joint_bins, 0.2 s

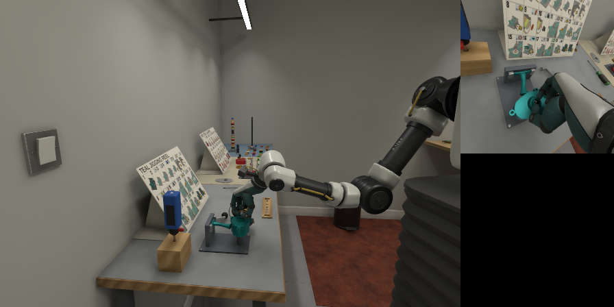R joints 27 3 83 -20 -83 61, 570 -313 897, 14 16 -98, 51 -86 -7, 5, tips 18 32 106, 18 60 108, 7 45 63, -10 43 56, -22 42 51. Torso joints 390. Base. Camera 699 507 1300, -12 -97 -21, -99 12 -2

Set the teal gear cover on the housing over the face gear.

128 128 128 128 128 128 0 128 128 128 128 129 129 128 128 128 128 128 128 128 128 128 128 128 128 128
